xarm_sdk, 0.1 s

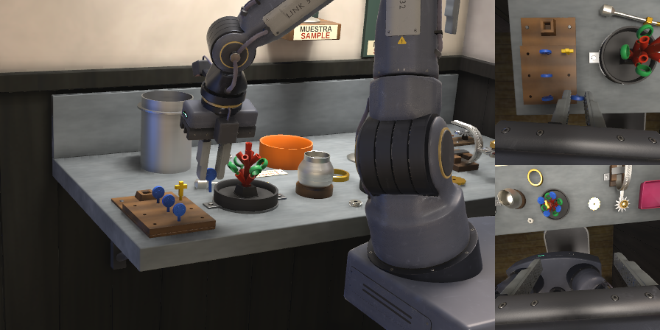R 307 -133 327, 0 0 -100, 0 -100 0, 110. L 358 350 91, 26 -2 -97, -9 -100 -1, 20. Base. Camera -793 911 499, 84 -46 -29, -46 -88 6
right.set_servo_cartesian([306.8, -133.1, 327.3, 179.9, 0.1, 0.0])
right.set_gripper_position(850)
left.set_servo_cartesian([358.1, 350.2, 91.3, -179.5, -14.9, -5.5])
left.set_gripper_position(155)
base.move(0.0, 0.0, 0.0)

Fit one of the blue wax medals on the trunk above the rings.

left.set_servo_cartesian([372.4, 329.1, 120.0, -179.5, -8.3, -12.5])
left.set_gripper_position(0)
base.move(-0.1, 0.0, 0.0)
